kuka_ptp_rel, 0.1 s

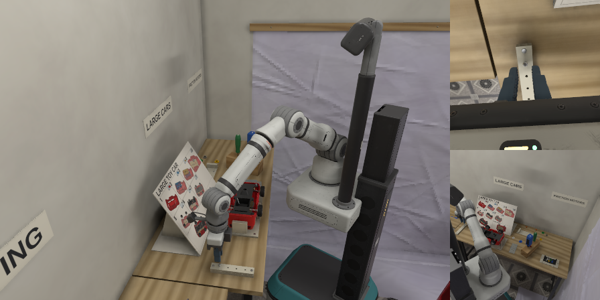R joints -83 52 70 0 57 52, 145 676 73, 0 0 -100, 50 -87 0, 20. Torso joints 482. Camera -390 1251 867, 58 -68 -45, -76 -64 -2

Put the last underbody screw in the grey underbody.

PTP_REL {A1 -0.07, A2 1.02, A3 -0.01, A4 0.00, A5 -0.98, A6 0.06}
